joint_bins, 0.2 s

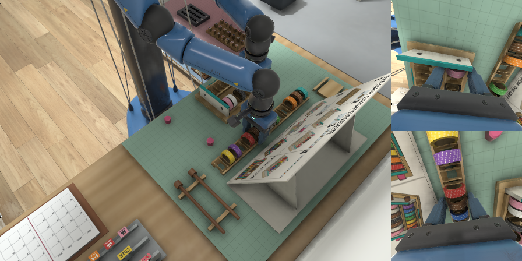R joints -18 29 56 0 -84 -72, 574 -57 40, 0 0 -100, -100 0 0, 52. L joints -21 5 93 0 -98 -69, 441 75 57, 0 0 -100, 100 -1 0, 56. Torso joints 769. Base. Camera 856 -507 832, -44 34 -83, 67 74 -5

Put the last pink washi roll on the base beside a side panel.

128 128 128 128 128 128 106 128 128 128 128 128 128 141 128 128 128 128
